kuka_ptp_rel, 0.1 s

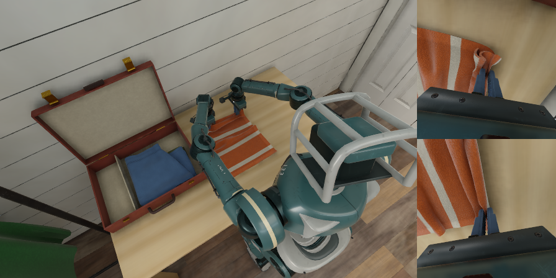R joints 88 6 -103 40 99 -80 -57, 620 -95 36, 1 0 -100, 100 0 1, 6. L joints 91 4 -113 39 -72 77 -57, 621 95 38, 1 0 -100, 100 0 1, 8. Torso joints 332. Base. Camera -42 360 1006, 51 -20 -84, -49 -87 -9

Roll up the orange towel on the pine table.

R: PTP_REL {A1 -0.33, A2 -1.70, A3 0.13, A4 -3.69, A5 -0.07, A6 -0.48, A7 -1.89}
R: GRIP(4.0)
L: PTP_REL {A1 -0.83, A2 -1.78, A3 0.28, A4 -4.41, A5 0.21, A6 0.84, A7 -2.35}
L: GRIP(5.6)
